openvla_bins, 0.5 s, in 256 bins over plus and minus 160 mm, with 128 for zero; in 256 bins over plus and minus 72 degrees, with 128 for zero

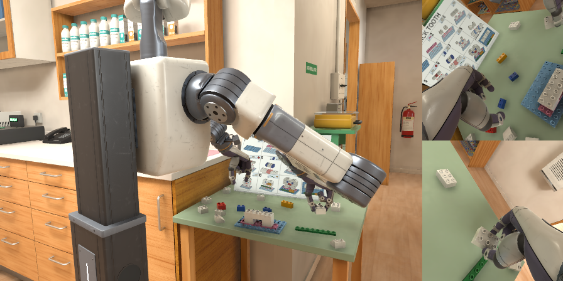R 365 226 1045, 3 99 13, 100 -3 -1, 14, tips 15 26 124, 15 65 125, 6 44 70, -10 40 62, -21 39 57. L 107 146 1155, 1 99 15, -83 10 -55, 28, tips 15 -17 124, 15 -77 125, 6 -43 74, -10 -41 65, -22 -39 60. Base. Camera 447, -3 -99 -14

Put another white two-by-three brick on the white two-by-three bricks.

22 111 144 126 64 119 0 128 128 128 128 128 128 128 128 125 128 128 125 128 129 125 85 181 194 127 161 132 75 128 128 128 128 128 128 128 128 128 128 129 129 128 128 128 128 128 128
